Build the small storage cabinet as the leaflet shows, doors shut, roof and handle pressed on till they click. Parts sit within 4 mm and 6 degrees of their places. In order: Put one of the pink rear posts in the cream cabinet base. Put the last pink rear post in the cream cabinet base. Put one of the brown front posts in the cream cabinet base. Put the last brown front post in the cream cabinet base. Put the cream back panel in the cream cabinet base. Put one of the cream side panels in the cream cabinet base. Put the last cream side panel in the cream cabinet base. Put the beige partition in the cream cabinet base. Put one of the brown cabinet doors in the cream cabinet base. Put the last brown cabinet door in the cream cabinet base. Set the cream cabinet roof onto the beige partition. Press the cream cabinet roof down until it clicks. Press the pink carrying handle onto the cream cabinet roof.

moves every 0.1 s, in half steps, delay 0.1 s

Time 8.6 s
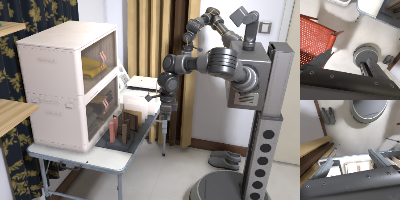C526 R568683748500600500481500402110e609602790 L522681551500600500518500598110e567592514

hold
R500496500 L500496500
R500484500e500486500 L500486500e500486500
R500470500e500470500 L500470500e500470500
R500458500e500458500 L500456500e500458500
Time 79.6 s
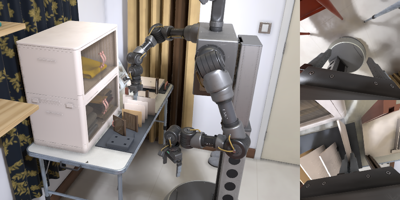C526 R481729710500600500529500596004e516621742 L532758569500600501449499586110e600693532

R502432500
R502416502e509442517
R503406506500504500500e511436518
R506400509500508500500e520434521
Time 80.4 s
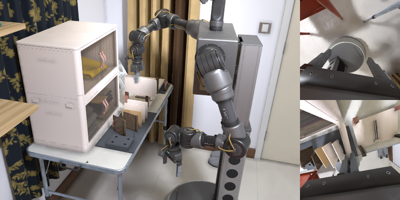C526 R483694715500600500541500591004e524600750 L532758569500600501448499586110e600692532

R534446567500550500500e562470540
R533460571500554500500e559468532
R530470574500556498500e556478531
R519478574500556498500e549488526
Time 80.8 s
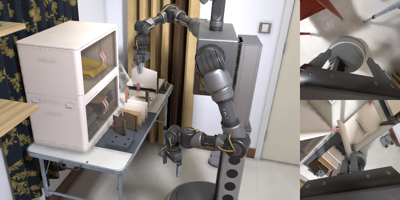C526 R490683729499600500571501570004e537592759 L532758569500600501448499586110e600693532

R507484574500556500500
R495488572502556500500
R482488570502558500500
R470492568500558500500
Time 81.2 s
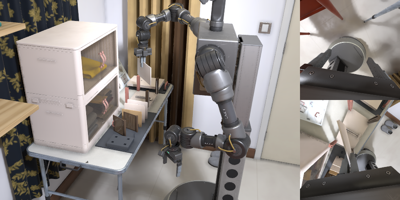C526 R491679745500600500593500536004e545591763 L532758569500600501448499586110e600693532

R459498568500556500500
R453502567502556500500
R452512561502552500500
R453522555500546500500
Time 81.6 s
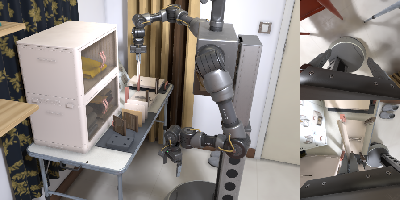C526 R482679759500600500600500495004e541593761 L532758569500600501448499586110e600693532

R463536541500536500500
R473544529502526502500
R485542517502514502500
R494534509
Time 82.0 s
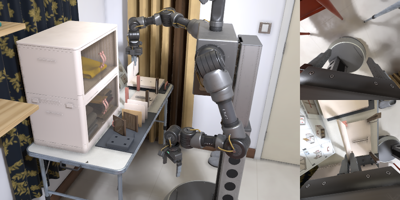C526 R475687767500600500596500471004e533598757 L532758569500600501449499586110e600693532

R498520502500502500500
R500510498
R500502498
hold
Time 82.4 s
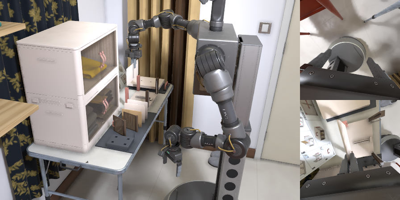C526 R475691768500600500595500469004e531601756 L532758569500600501449499586110e600693532

hold
R502502500
R502506498
R502508498
R500508498
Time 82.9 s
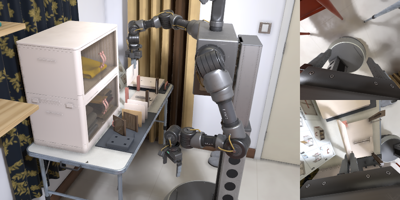C526 R475692767500600500595500470004e531602756 L532758569500600501448499586110e600693532

R500508498
R500508498
R500508500
R500508500
